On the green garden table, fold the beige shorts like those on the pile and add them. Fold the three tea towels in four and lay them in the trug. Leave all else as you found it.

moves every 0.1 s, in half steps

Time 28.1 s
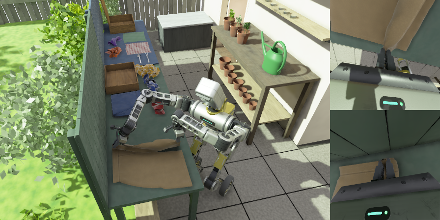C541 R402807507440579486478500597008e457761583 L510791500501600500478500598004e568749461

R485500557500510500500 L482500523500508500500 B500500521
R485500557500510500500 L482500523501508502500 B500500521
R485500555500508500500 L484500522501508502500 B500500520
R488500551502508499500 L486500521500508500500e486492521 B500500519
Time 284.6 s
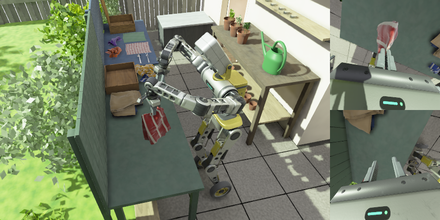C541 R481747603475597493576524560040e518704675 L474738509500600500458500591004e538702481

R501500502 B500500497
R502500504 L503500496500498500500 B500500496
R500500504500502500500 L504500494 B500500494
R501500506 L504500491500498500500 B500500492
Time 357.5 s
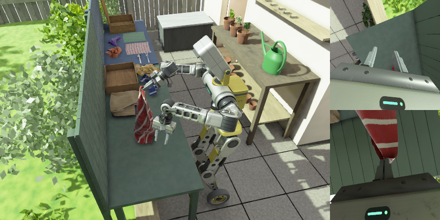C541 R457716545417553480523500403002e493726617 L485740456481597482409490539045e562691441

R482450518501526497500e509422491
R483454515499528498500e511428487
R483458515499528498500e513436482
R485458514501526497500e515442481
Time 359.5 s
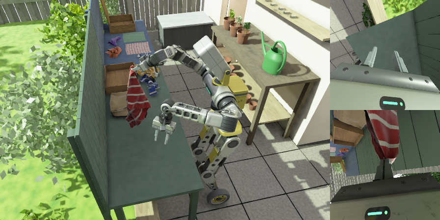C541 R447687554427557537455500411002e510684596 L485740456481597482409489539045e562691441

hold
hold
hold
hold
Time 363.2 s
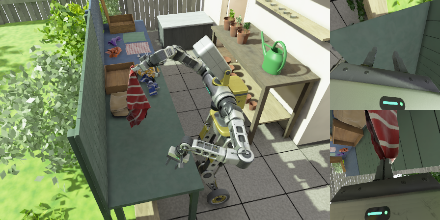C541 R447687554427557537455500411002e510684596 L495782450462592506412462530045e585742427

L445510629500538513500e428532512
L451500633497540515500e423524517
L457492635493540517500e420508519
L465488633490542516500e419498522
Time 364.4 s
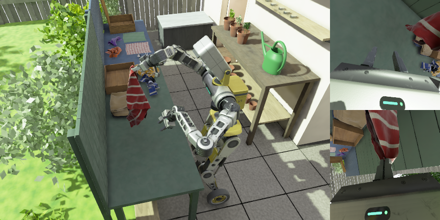C541 R447687554427557537455500411002e509684596 L482776521447582522483464592045e539734443

L512496545480524513500e465456527
L511498535481522512500e472458528
L512500528485520510500e481460521
L510500520486516507500e485464519
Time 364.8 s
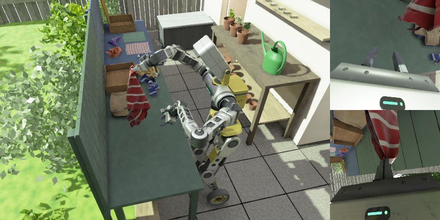C541 R447687554427557537455500411002e510685596 L484776529443580520502477597045e533725449

R500498500 L508500516488514506500e487472518
L505498511489510505500e489478514
L505502506493508504500e494488510
L502502504495504503500e495490507
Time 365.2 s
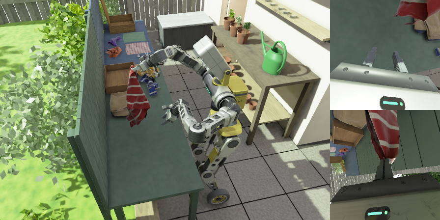C541 R447687554427557537455500411002e510684596 L486776532441579518510485598045e531720452

hold
L501500502
L500500500500500500500
hold
hold
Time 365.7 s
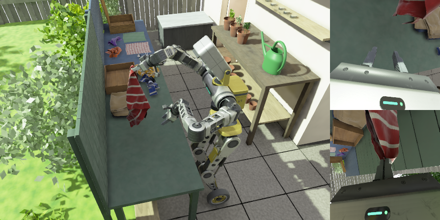C541 R447687554427557537455500411002e509684596 L486776532441579518511486598045e530720453

L490502507500504504515
L480502517498508510500
L466506526497514515500
L459506534494518519500
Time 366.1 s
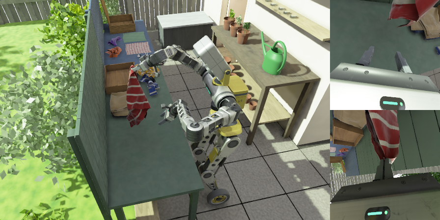C541 R447687554427557537455500411002e509684596 L481777537436574521520489597060e528721455

L454506537495518521500
L457506538495518521500
L464506530496514518500e485508519
L475504522497510513500
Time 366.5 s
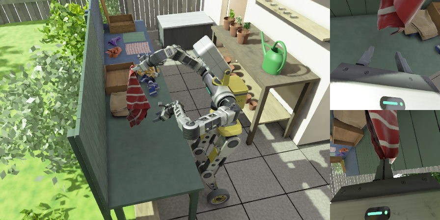C541 R447687554427557537455500411002e509684596 L472778544429566526532497595060e524724460

L488502511499506507500
hold
L500500500
hold
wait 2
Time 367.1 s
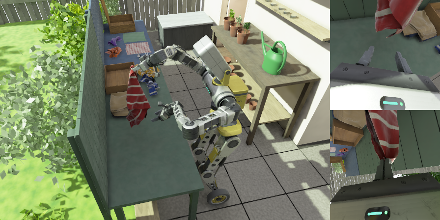C541 R447687554427557537455500411002e509684596 L471778545428564527534497594060e523725461

L496500500502504504472
L492502502503510510500
L489504501503516514500
L488504499503520519500
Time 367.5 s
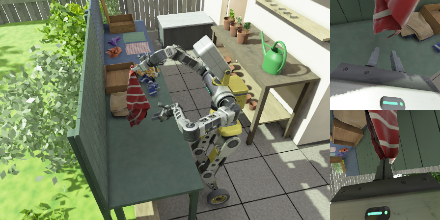C541 R447687554427557537455500411002e509684596 L470779545427559533540498591032e525727459

L487504500505522522500
L487504502505522522500
L487504502505522522500
L487504502505522522500
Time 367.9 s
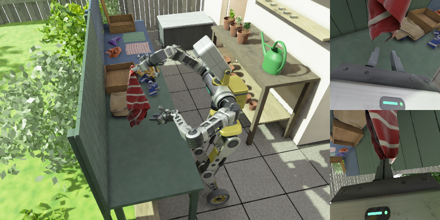C541 R447687554427557537455500411002e509684596 L467780545425546547555503584032e529734453

L487504502506522520500
L487504500506522520500
L489504501505522522500
L491504500504520521500
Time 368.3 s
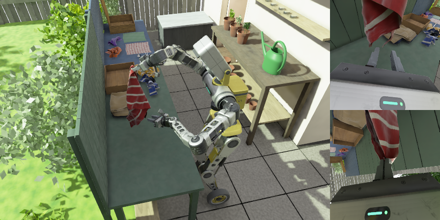C541 R447687554427557537455500411002e509684596 L464781546428532561567510574032e534743450

L492502502504516516500
L494502501502512513500
L497502499502508508500
hold
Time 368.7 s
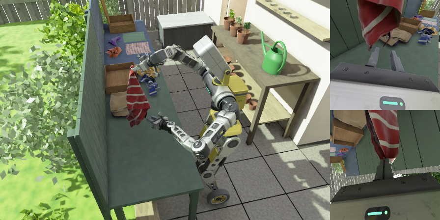C541 R447687554427557537455500411002e509684596 L463781546431524569573516567032e537749448

hold
hold
L496502505
L489504510
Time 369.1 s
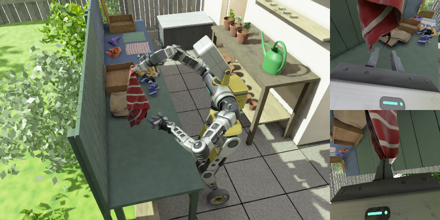C541 R447687554427557537455500411002e509684596 L462781546431524569572515567032e537750449

L484504517
L481504521
L480506522
L478508523499498498500e476494524
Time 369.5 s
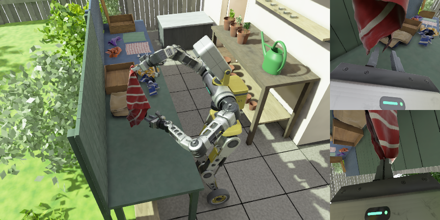C541 R447687554427557537455500411002e509684596 L458783551431524569573515567032e533751453

L478506523
L479504520
L483506515
L489504513
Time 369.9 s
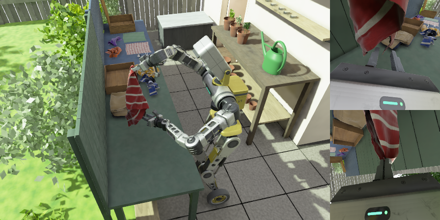C541 R447687554427557537455500411002e510684596 L454784554431525568572515568032e529751458

L495502507
hold
hold
L500500500500500500483
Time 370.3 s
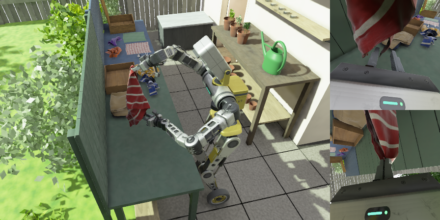C541 R447687554427557537455500411002e510684596 L453784555431525568572515568030e528751459

hold
hold
hold
L500500500500500500485
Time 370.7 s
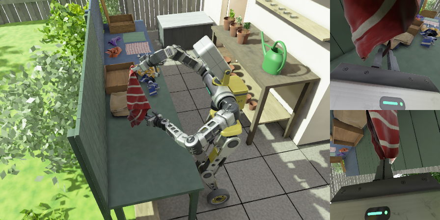C541 R447687554427557537455500411002e510684596 L453784555431525568572515568003e528751459

hold
hold
hold
hold
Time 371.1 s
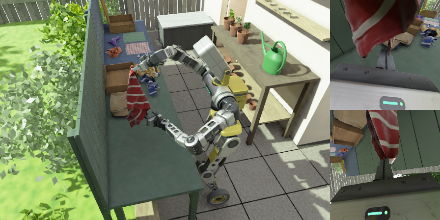C541 R447687554427557537455500411002e509684596 L453784555431525568572515568002e528751459

hold
hold
hold
hold
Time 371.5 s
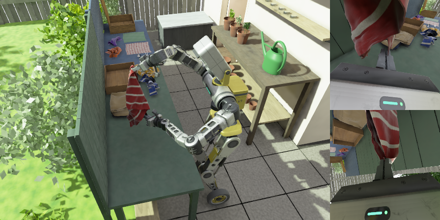C541 R447687554427557537455500411002e509684596 L453784555431525568572515568002e528751459

hold
hold
hold
hold
